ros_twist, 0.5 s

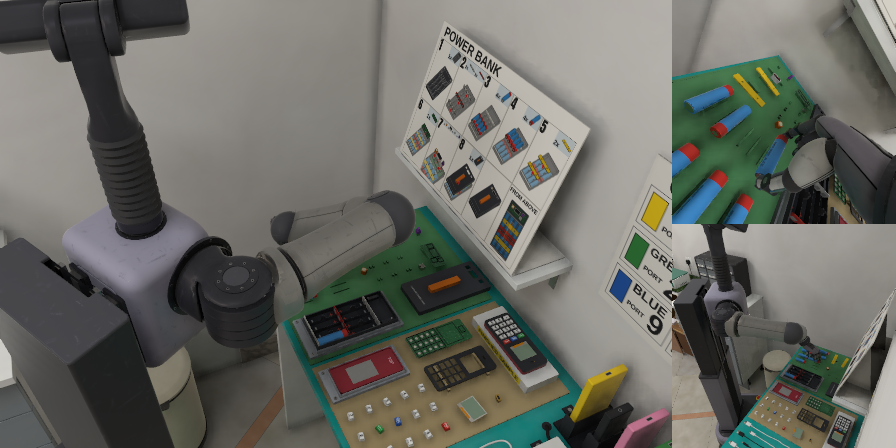R 460 -11 51, 1 0 -100, 88 -48 1, 40, tips 13 5 105, 13 78 107, 5 37 56, -8 34 51. Base. Camera -285 -596 1052, 59 45 -67, 61 -79 0

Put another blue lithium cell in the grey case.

twist: {linear: {x: -0.165, y: -0.116, z: 0.006}, angular: {x: 0.00, y: 0.00, z: -0.01}}
gripper: {position: 0.025}
thumb: {thumb_x: 0.000, thumb_y: 0.000, thumb_z: 0.000}
index: {index_x: 0.000, index_y: 0.000, index_z: 0.000}
middle: {middle_x: 0.000, middle_y: 0.001, middle_z: -0.006}
ring: {ring_x: 0.000, ring_y: 0.001, ring_z: -0.005}
cmd_vel: {linear: {x: 0.000, y: 0.000}, angular: {z: 0.000}}
